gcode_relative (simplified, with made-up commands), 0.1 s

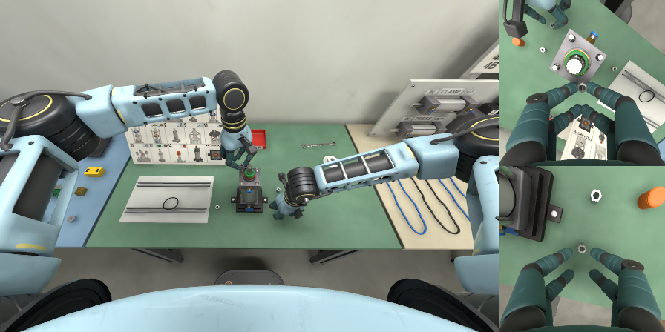R 348 -123 42, 8 2 -100, 29 -96 0, 23, tips 19 -20 131, 19 20 131, -19 19 131, -19 -19 131. L 447 32 200, -8 -4 -100, -52 85 1, 7, tips 18 12 130, 19 -11 130, -19 -6 127, -19 5 128. Base. Head 0 54. Camera 127 0 622, 58 0 -81, 0 -100 0

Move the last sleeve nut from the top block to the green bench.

T2 G91 G1 X-2.6 Y0.9 Z0.1 A0.0 B0.3 C10.8 S0.0
